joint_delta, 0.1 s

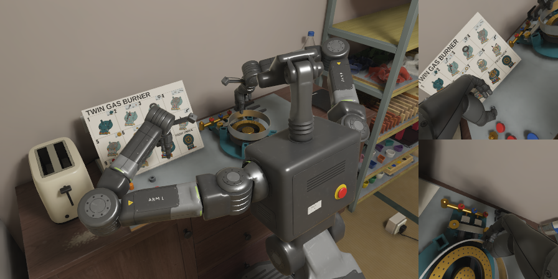R joints 132 36 -116 106 84 -74 89, 531 -153 140, -11 6 -99, 94 -33 -13, 0, tips 14 40 124, 24 49 125, 7 51 125, -10 43 56, -22 42 51. L joints 104 74 -71 132 81 -79 44, 421 252 168, 0 0 -100, -97 26 0, 34, tips 15 -23 124, 23 -71 126, 6 -71 126, -10 -40 66, -22 -39 60. Torso joints 186. Base. Camera -426 557 847, 71 -40 -59, -53 -85 -5

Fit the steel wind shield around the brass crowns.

R499501500497502500495501t509548466i492475485m497477484r500500500l501499501 Lt500501500r500500500l500500500 B500500500
